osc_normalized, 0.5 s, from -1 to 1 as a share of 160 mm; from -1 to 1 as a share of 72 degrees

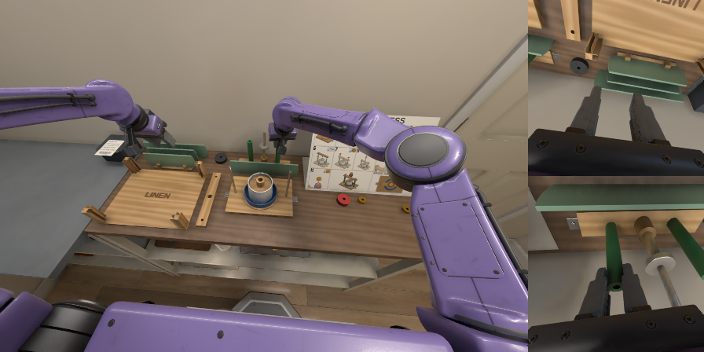R 688 -11 131, 41 7 -91, -18 98 0, 21. L 555 370 224, 42 0 -91, 0 100 0, 40. Base. Camera 127 6 604, 63 5 -78, 8 -100 0

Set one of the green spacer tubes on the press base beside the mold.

[-0.358, -0.082, 0.520, 0.001, -0.003, -0.042, 0.77, 0.000, 0.000, 0.000, 0.000, 0.000, 0.000, 0.15, 0.000, 0.000, 0.000]
